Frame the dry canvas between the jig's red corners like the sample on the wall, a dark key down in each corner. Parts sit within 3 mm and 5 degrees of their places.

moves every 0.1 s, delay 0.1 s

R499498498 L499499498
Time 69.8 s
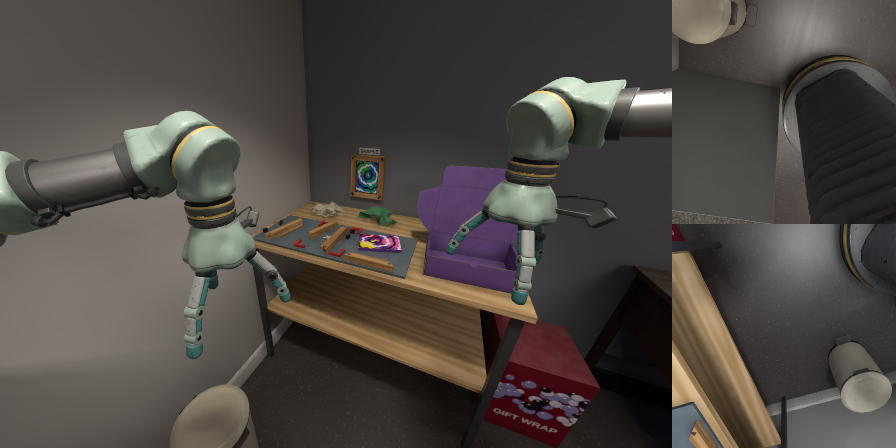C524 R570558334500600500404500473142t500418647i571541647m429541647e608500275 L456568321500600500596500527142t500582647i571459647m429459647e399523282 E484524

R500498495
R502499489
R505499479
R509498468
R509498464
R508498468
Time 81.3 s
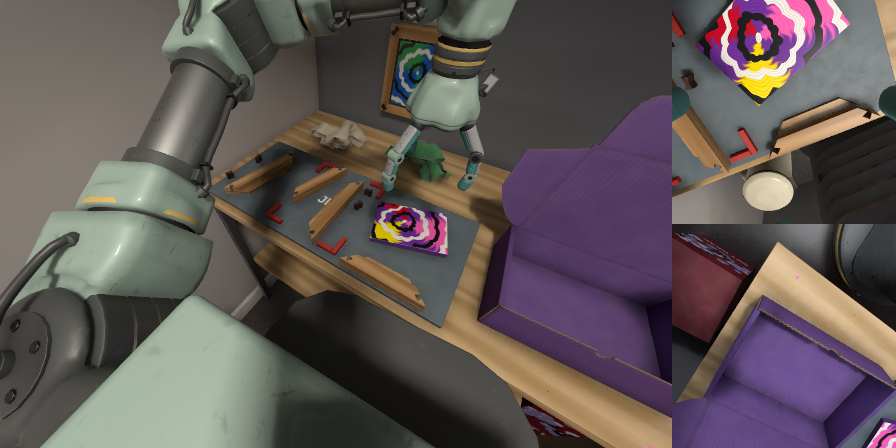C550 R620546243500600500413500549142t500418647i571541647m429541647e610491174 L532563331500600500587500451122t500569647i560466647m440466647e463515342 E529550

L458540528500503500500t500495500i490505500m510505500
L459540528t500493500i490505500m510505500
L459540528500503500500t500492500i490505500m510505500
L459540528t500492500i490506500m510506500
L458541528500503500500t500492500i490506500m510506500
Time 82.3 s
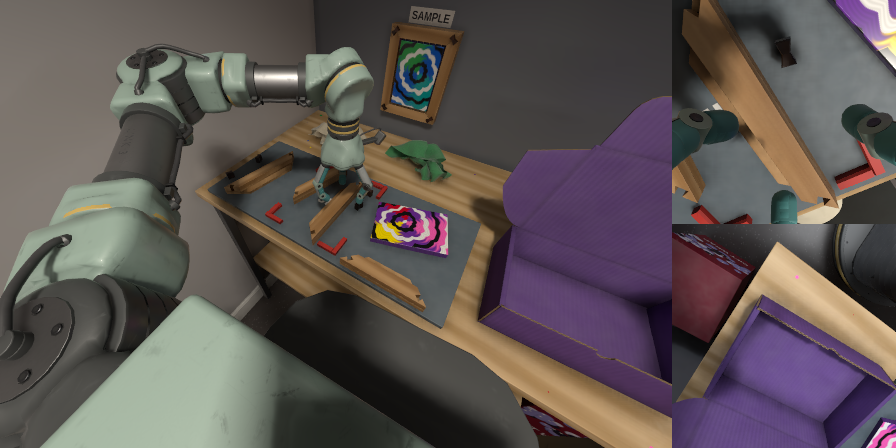C550 R620546243500600500413500549142t500418647i571541647m429541647e610491173 L499597355500600499583500444068t500546647i534480647m466480647e430537346 E529550

L494515503t500497500i499501500m501501500
Lt500498500
hold
Li502499500m498499500
hold
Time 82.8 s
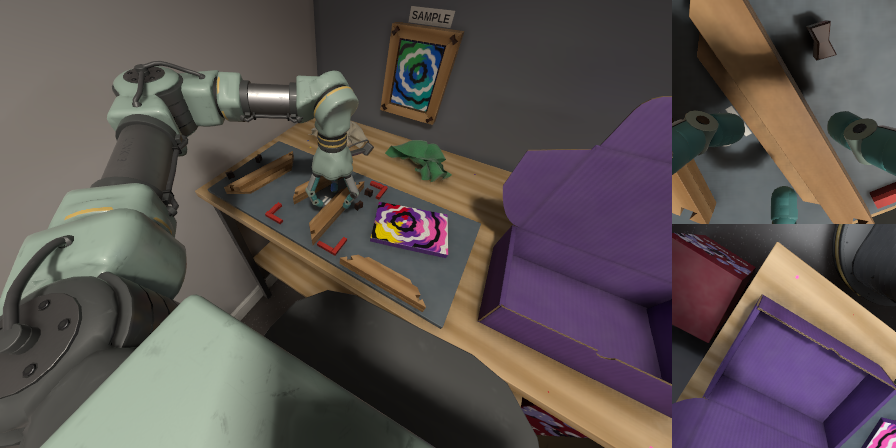C550 R620546243500600500413500549142t500418647i571541647m429541647e610491173 L495604357500600500583500444058t500538647i532482647m468482647e426541345 E529550

hold
hold
hold
L499497499
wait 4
L500505499
L500511499
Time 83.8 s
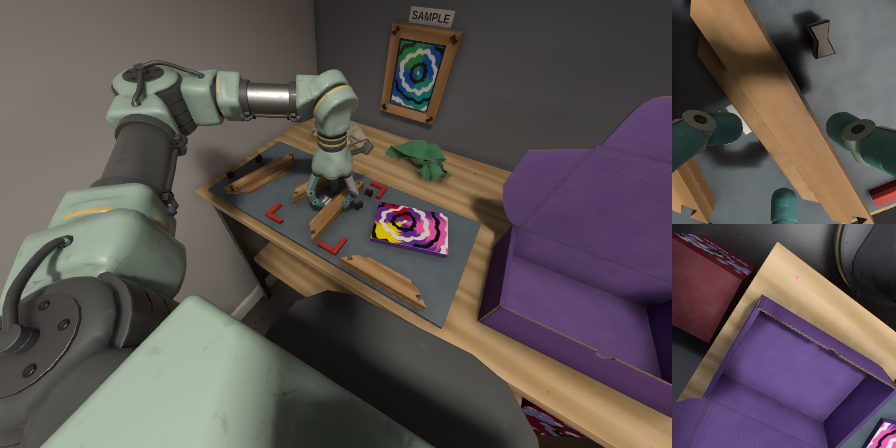C550 R620546243500600500413500549142t500418647i571541647m429541647e610491173 L495604357500600500583500444059t500537647i532482647m468482647e426540345 E529550

L500516499
L500516500t500495500i496502500m504502500
L500511500t500488500i489506500m511506500
L500506499t500487500
Lt500494500i495503500m505503500
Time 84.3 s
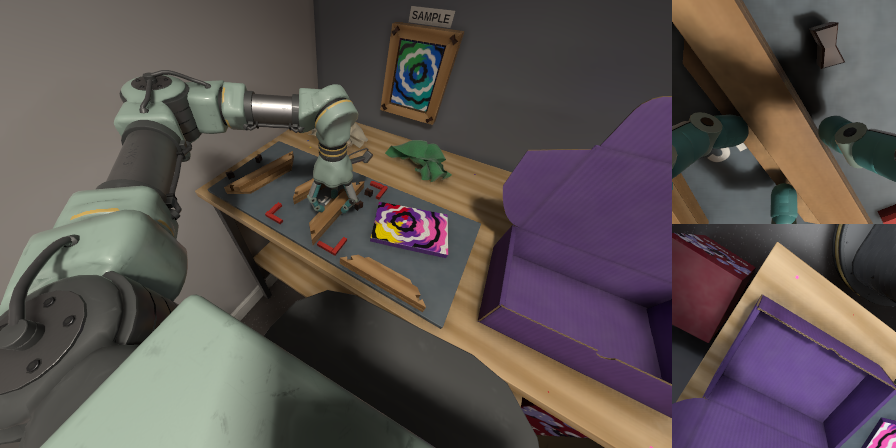C550 R620546243500600500413500549142t500418647i571541647m429541647e610491173 L496610357500600500583500444045t500530647i527485647m473485647e427543345 E529550

Lt500498498i497502498m503502498
Lt500496497i495505497m505505497
hold
Lt500492498i495505498m505505498
L499497500
L499491499
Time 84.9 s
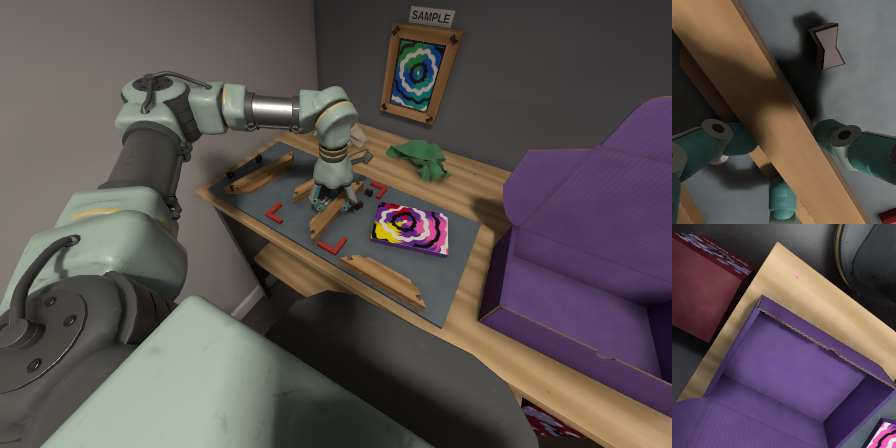C550 R620546243500600500413500549142t500418647i571541647m429541647e610491173 L496610357500600500583500444037t500529646i521486645m479486645e427544345 E529550

L499482500499499500500i497505499m503505499
L498470501500495500500
L495463503500489500500
L491469507500476500500
L486481510500464500500i498506499m502506499
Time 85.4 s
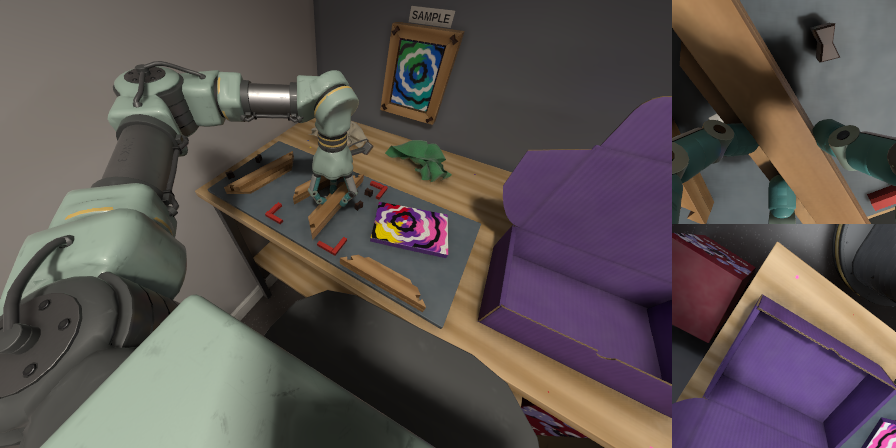C550 R620546243500600500413500549142t500418647i571541647m429541647e610491173 L495603358500600500585500447036t500528647i521486646m479486646e426540345 E529550

L483493513500455500500
L481497515500451500500
L482499515500451500500
L481499515500451500500
L482499515500451500500i499506498m501506498
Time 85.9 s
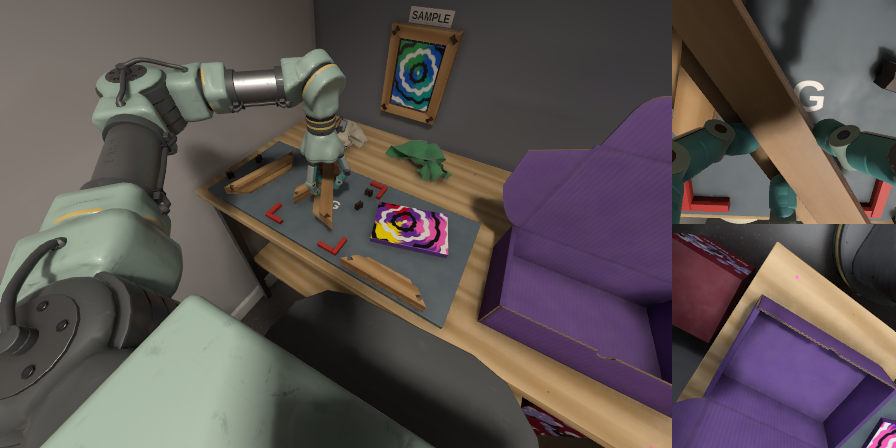C550 R620546243500600500413500549142t500418647i571541647m429541647e610491173 L489598363500600500600500505036t500529647i521487646m479487646e422540343 E529550

L482498515501451500500
L482498515501451500500
L482498515501451500500
L482499515500451500500
L482499515500451500500
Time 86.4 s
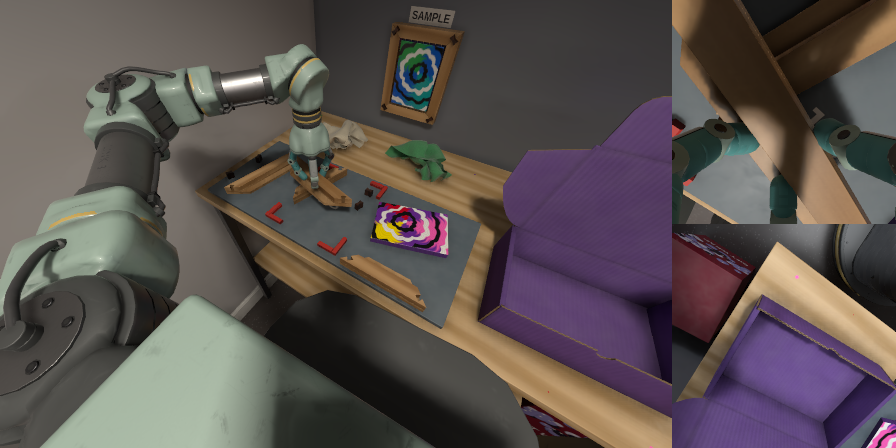C550 R620546243500600500413500549142t500418647i571541647m429541647e610491173 L482598370500600500572500569036t500529647i521487646m479487646e417543342 E529550

L482498515500452500500
L482498514500451500500
L482498514500451500500
L482498514501451500500
L482499515501451500500
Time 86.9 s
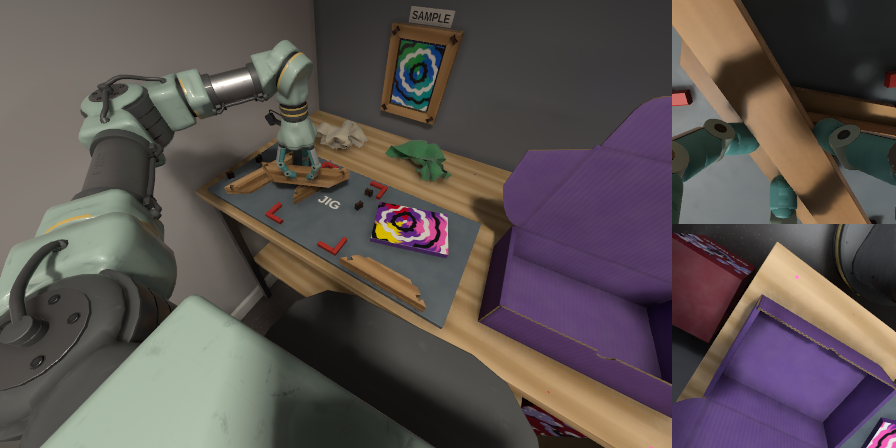C550 R620546243500600500413500549142t500418647i571541647m429541647e610491173 L474598377500600500509500600036t500529647i521487646m479487646e414545341 E529550

L482499515501451500500
L482499515500451500500
L482500514500452499500
L484507513500456499500
L486514511500462500500
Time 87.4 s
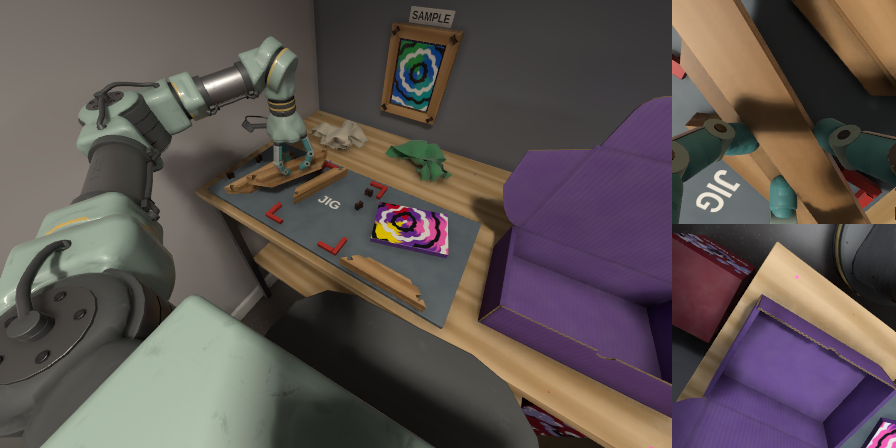C550 R620546243500600500413500549142t500418647i571541647m429541647e611491173 L467598383500600500442500581036t500529647i521487646m479487646e412548340 E529550

L491521507500475500500i495503498m505503498
L496521503
L499515500501496500500
hold
Li498505499m502505499
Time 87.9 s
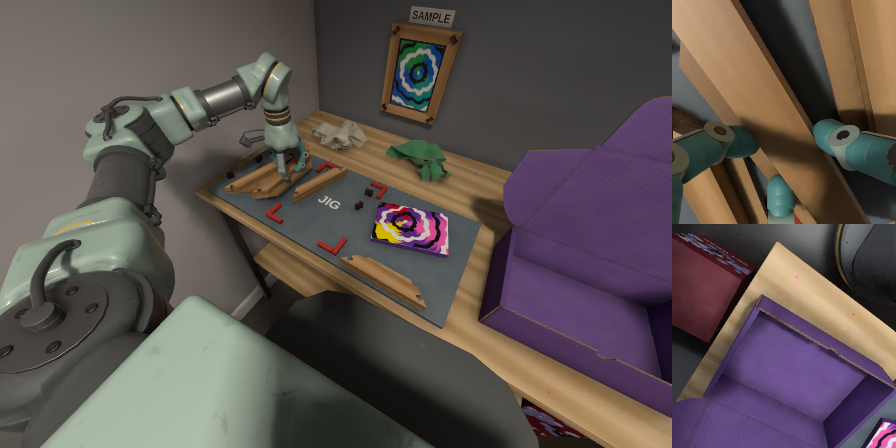C550 R620546243500600500413500549142t500418647i571541647m429541647e611491173 L464606387500600500417500556035t500528647i519486645m481486645e411553339 E529550

L500499499500500500500
hold
hold
L500501498
L501504497
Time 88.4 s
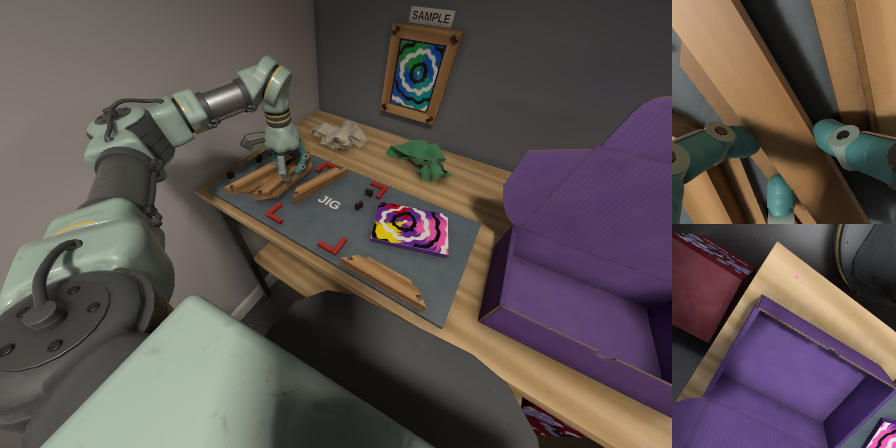C550 R620546243500600500413500549142t500418647i571541647m429541647e611491173 L464607387500600501417500556035t500528647i519486645m481486645e411553339 E529550

L502506497500501501500
L502507497t500494498i499504499m501504499
L501505498t500498500i500501500m500501500
L500503499t500501500i501500500m499500500
Lt500502500i502499500m498499500
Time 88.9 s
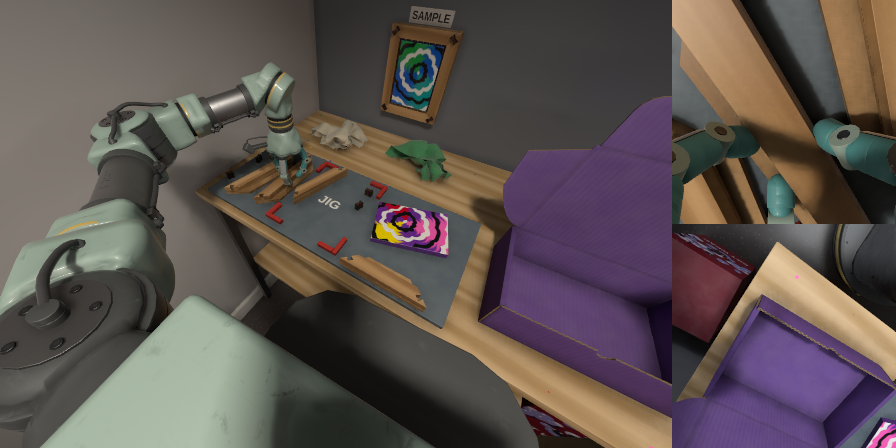C550 R620546243500600500413500549142t500418647i571541647m429541647e610491173 L464610386499600500417499556036t500529647i520486646m480486646e411555339 E529550

Lt500503500i503498500m497498500
Lt500504500i504498500m496498500
Lt500506500i508497501m492497501
Lt500503500i507498501m492498501
Li506498501
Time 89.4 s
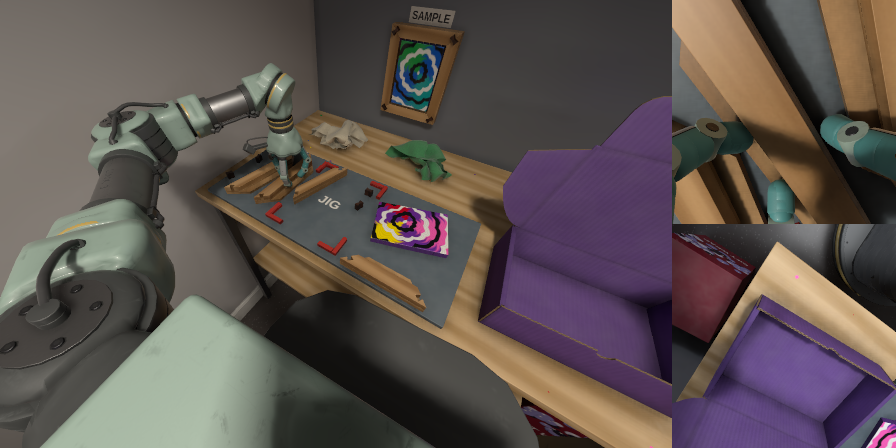C550 R620546243500600500413500549142t500418647i571541647m429541647e611491173 L464610386499600500417499556048t500535647i525483646m475483646e411555339 E529550

Lt500500499
L500497499
L500491499
L502482498i501500500
L507472497500503500500
L518469494500506500500t500502500i503499500m497499500
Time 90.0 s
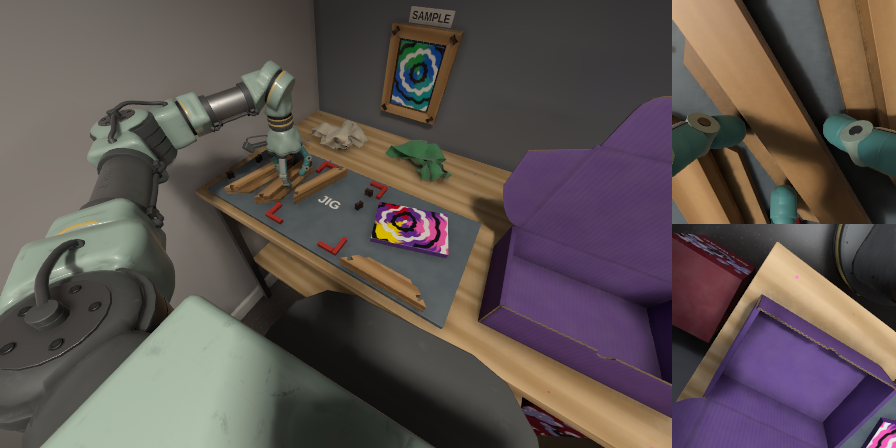C550 R620546243500600500413500549142t500418647i571541647m429541647e611491173 L464608386499600500417499556054t500536646i530482647m470483647e412554339 E529550

L534477490499512500500i502499500
L547488486499517500500m498499500
L553498484499519500500
Re501500502 L547503486500517500500e533506512
L531508490500511500500
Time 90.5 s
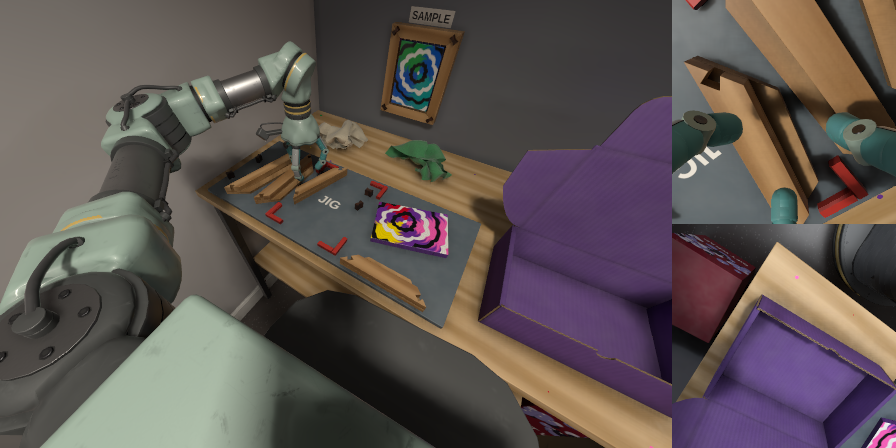C550 R620546243500600500413500549142t500418647i571541647m429541647e610491173 L478600382499600500428500570058t500537646i532481647m468482647e420550343 E529550

L515511495
L504509498500502499500
hold
hold
L499499499500500500500
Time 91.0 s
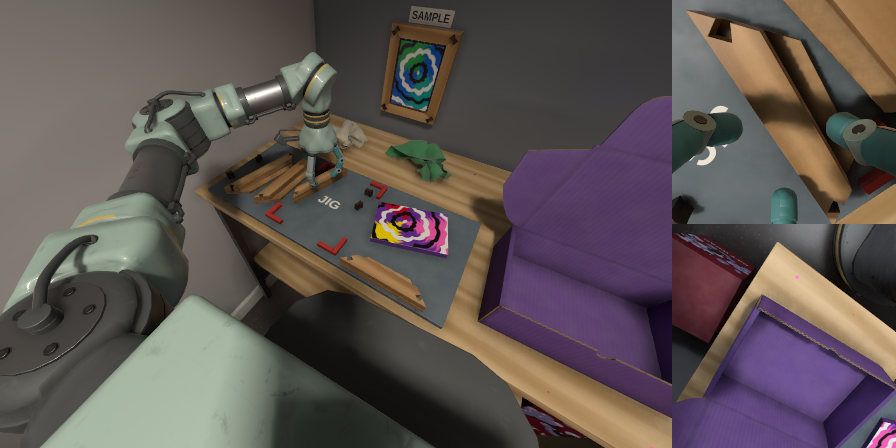C550 R620546243500600500413500549142t500418647i571541647m429541647e610491173 L486604380500600500436500577059t500537646i532481647m468482647e426553345 E529550

hold
L500501499
L500505499
L499511499
L499514499
L499514500t500494500i494504500m506503500
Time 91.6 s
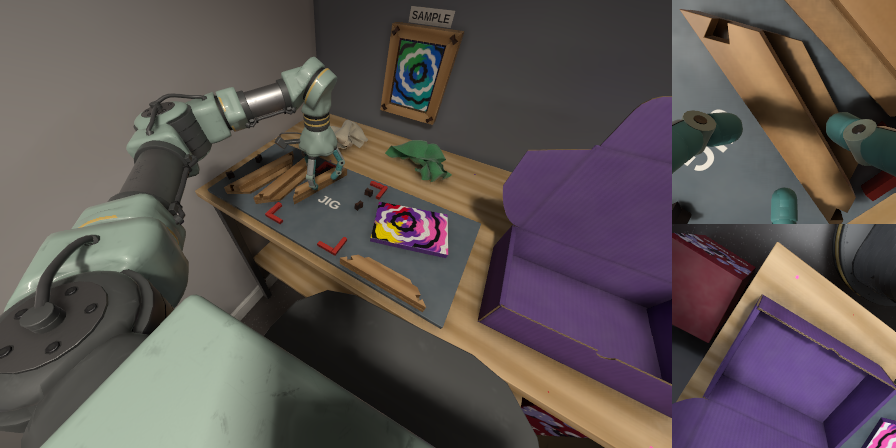C550 R620546243500600500413500549142t500418647i571541647m429541647e610491173 L486606380499600500436500577059t500537646i532481647m468482647e426554345 E529550

L499510500t500489500i489506500m511506500
Lt500489500i489506500
Lt500495500i497502500m504502500
Lt500498499i497503498m503502498
Lt500495498i495505497m505505497
hold
Lt500493498i494505498m506505498
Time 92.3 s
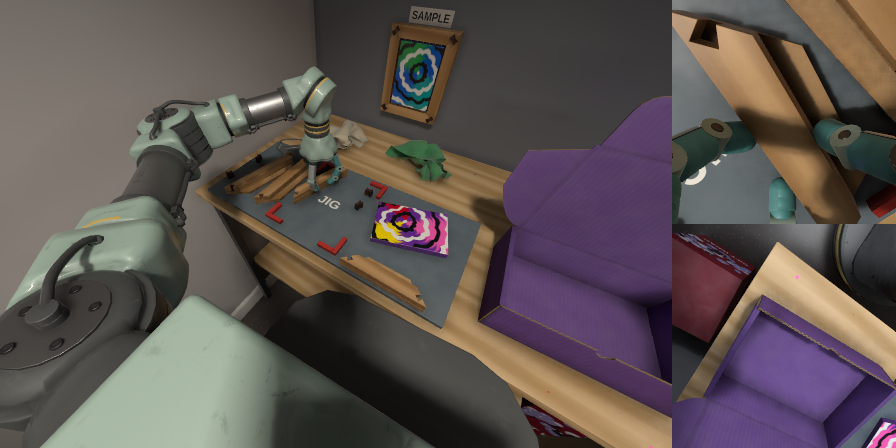C550 R620546243500600500413500549142t500418647i571541647m429541647e610491173 L486610380499600500436500577038t500529646i522486646m478486646e426556345 E529550

L499496499m504505499
L499488499i497505499
L499477497501502500500m502505499
L498465492501506500500
L496463483500515500500
L492473468500529500500
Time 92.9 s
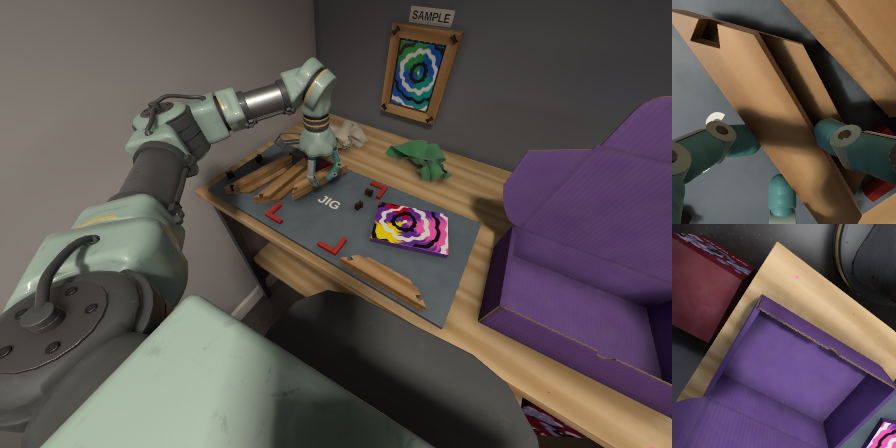C550 R620546243500600500413500549142t500418647i571541647m429541647e610491173 L486604379499600500437499578035t500529647i520487646m480487646e425553345 E529550

L489486456500541500500i499506499m501505499
L486496448500548500500
L486498446499550500500
L486499446499551500500
L487499446499550500500
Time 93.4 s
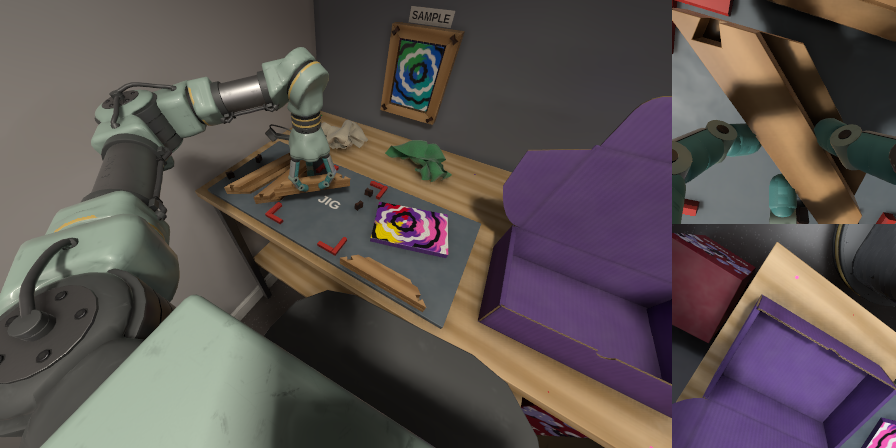C550 R620546243500600500413500549142t500418647i571541647m429541647e611491173 L482598363500600501487499599035t500529647i520488646m480487646e415548341 E529550

L487499447500550500500i500505499m500506499
L488503453499544500500
L491509467499531500500
L495513481499517500500
L498510493
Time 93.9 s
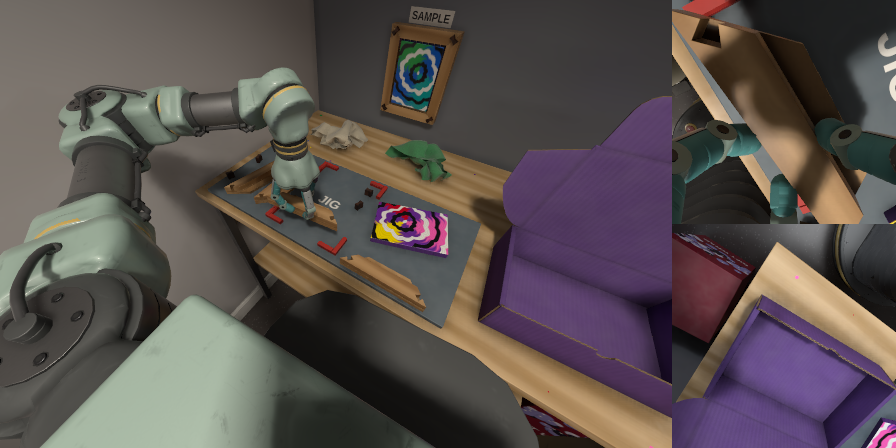C550 R620546243500600500413500549142t500418647i571541647m429541647e611491174 L477599343500600500552500586036t500530647i520488646m479488646e407547338 E529550

hold
hold
hold
L499504498
L499508498501500500500
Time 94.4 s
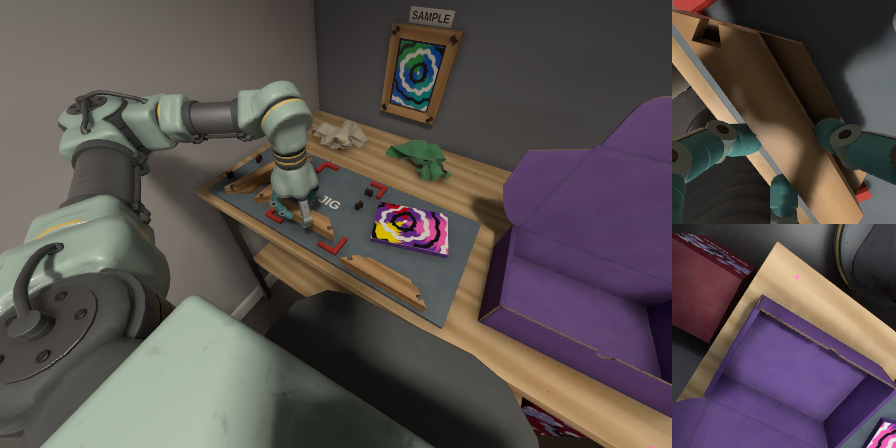C550 R620546243500600500413500549142t500418647i571541647m429541647e611491173 L476602341500600500556500583036t500530647i520488646m479488646e406548337 E529550

L499513498
L499513498
L500514499501500500500
L500513499t500493498i500504499m500503499
L500510500t500498500i500501500m500501500
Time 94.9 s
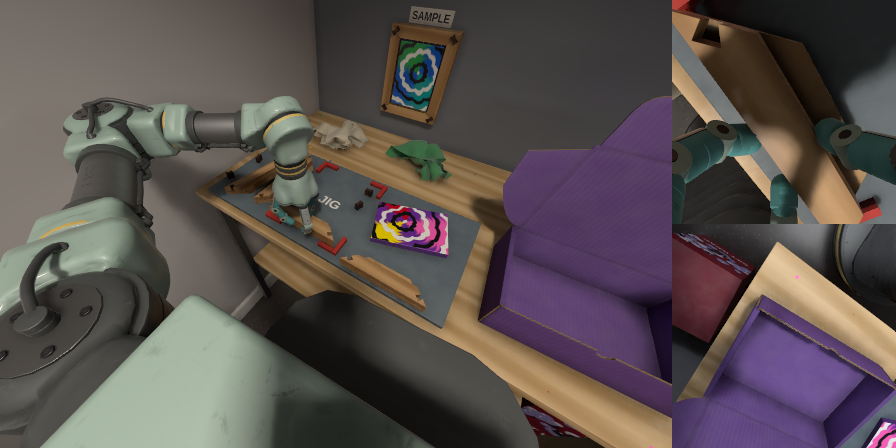C550 R620546243500600500413500549142t500418647i571541647m429541647e611491173 L476608340500600501556499583036t500530647i520488646m479488646e406550337 E529550

Lt500501500i501499500m499499500
Lt500502500i502499500m498499500
L499500499t500503499i503498500m496499500
Lt500504499i505498500m495498500
Lt500505500i508496501m493496501
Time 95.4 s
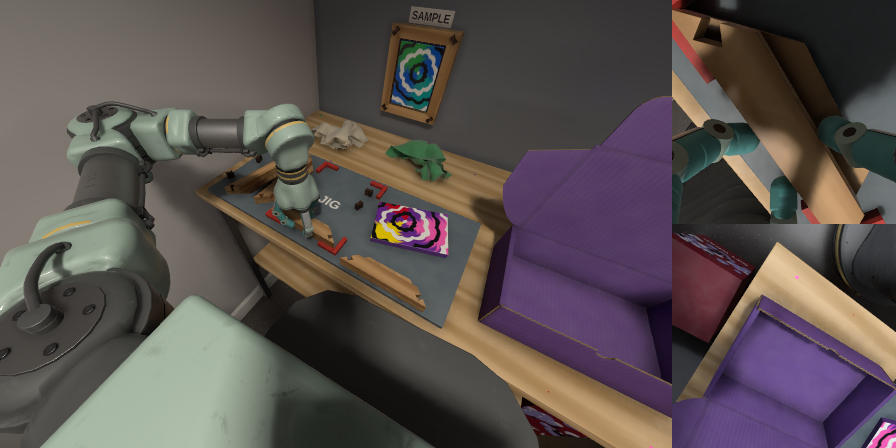C550 R620546243500600500413500549142t500418647i571541647m429541647e611491174 L476610341500600501556499583041t500533647i522486646m477487646e406552337 E529550

Lt500502500i507497500
L500497499m495497500
L500491499i503499500
L499482501500501500500
L497474508500508500500m499500500
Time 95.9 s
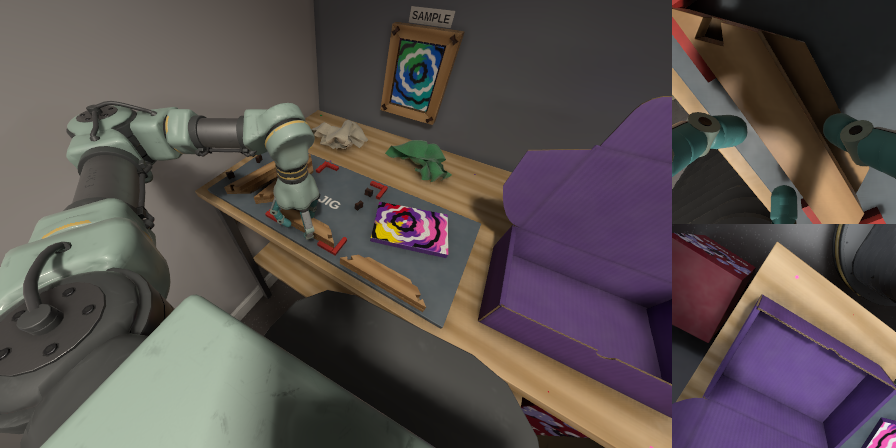C550 R620546243500600500413500549142t500418647i571541647m429541647e611491173 L476609341500600501556499583054t500536647i530483646m470483646e406552337 E529550

L494470517500517500500t500501500i502499500m498499500
L489477530500529500500
L486486541500539500500i502499500
L483495548500545500500t500501500
L482498550500548500500
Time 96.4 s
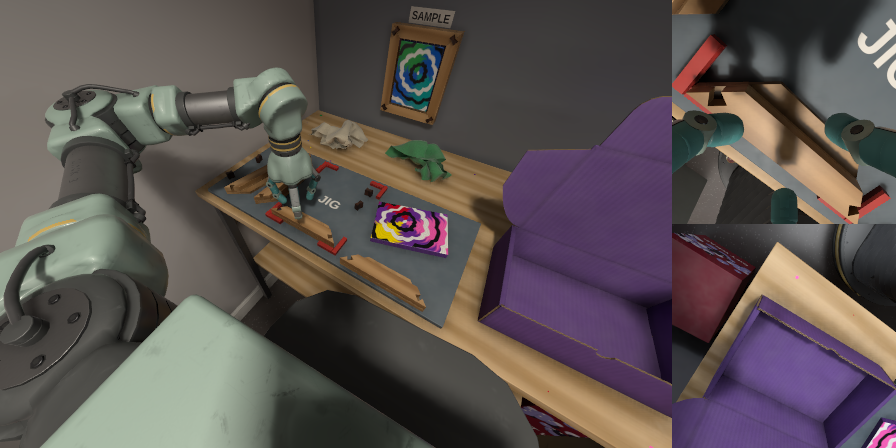C550 R620546243500600500413500549142t500418647i571541647m429541647e611491174 L473600351500600501581499559058t500537647i532482646m468482646e405546336 E529550

L482499550500549500500
L483499550500550501500
L483499550501550501500
L483499550501549500500
L483499549501548500500
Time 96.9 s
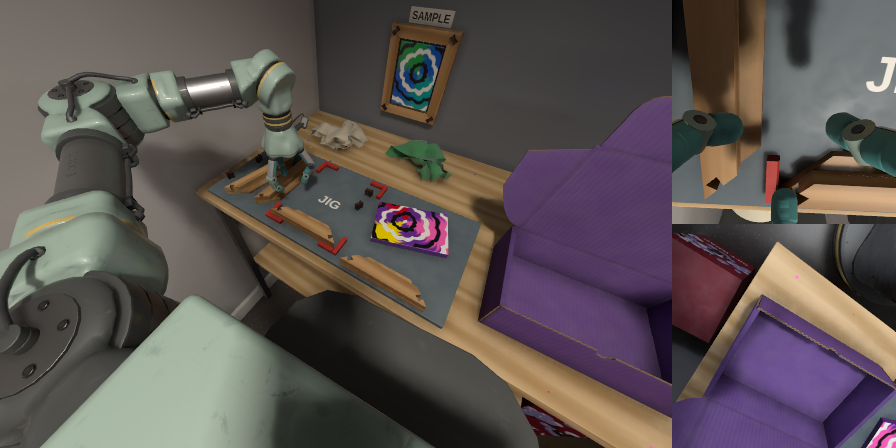C550 R620546243500600500413500549142t500418647i571541647m429541647e611491173 L465600375500600500599500486058t500537647i532482646m468482646e406542337 E529550

L484500546500545500500
L488506533501534500500
L493512519501521500500
L497511507
hold
